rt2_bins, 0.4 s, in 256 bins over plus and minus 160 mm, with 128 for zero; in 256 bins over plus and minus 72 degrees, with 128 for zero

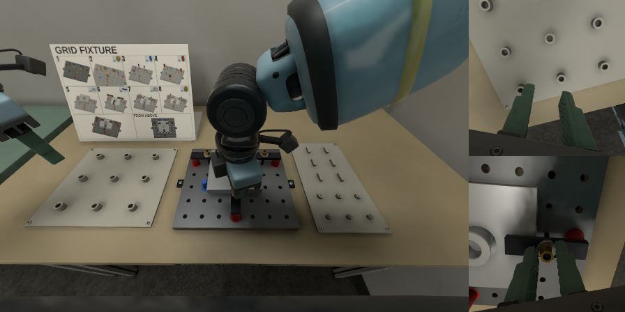R 395 -6 77, -1 0 -100, -95 -30 1, 20. L 425 365 159, 0 0 -100, -51 -86 0, 29. Base. Head 0 48. Camera 214 0 384, 67 0 -74, 0 -100 0

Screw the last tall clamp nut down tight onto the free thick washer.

0 127 128 128 128 128 145 192 128 128 128 128 128 128 188 128 128 128 128 128
